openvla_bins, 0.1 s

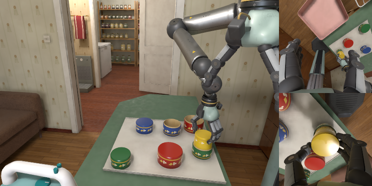R 284 183 799, 0 94 34, 64 26 -73, 70, tips 0 -45 144, 23 36 146, 0 43 147, -23 36 147. L 206 -7 367, 0 93 36, -63 -28 73, 126, tips 0 76 145, 23 -74 147, 0 -74 147, -23 -74 147. Base. Camera 564, 0 -93 -36

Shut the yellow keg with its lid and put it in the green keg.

128 131 129 128 128 128 112 128 128 128 128 128 128 128 128 128 128 128 128 128 128 128 128 128 128 255 128 128 128 128 128 128 128 128 128 128 128 128 128 128 128
